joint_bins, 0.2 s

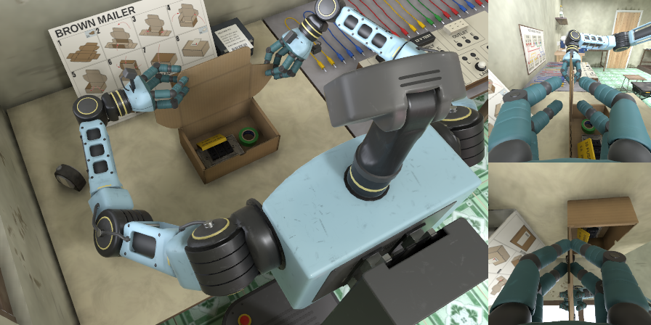R joints 54 42 -50 74 101 -78 -158, 556 -165 162, 2 68 -73, -100 4 1, 0, tips 18 -5 131, 19 8 130, -19 6 131, -19 -9 131. L joints 42 29 -30 64 129 -79 5, 562 98 259, 1 -100 -1, -100 -1 1, 20, tips 19 19 130, 19 -18 130, -19 -17 130, -19 18 130. Torso joints 758. Base. Camera -136 338 1098, 43 -27 -86, -48 -88 3

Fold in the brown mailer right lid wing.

128 128 128 127 128 128 128 0 128 128 128 128 128 128 128 128 128 128 128 128 128 125 127 130 126 132 129 36 128 128 129 128 126 129 128 126 129 128 129 129 128 128 128 128
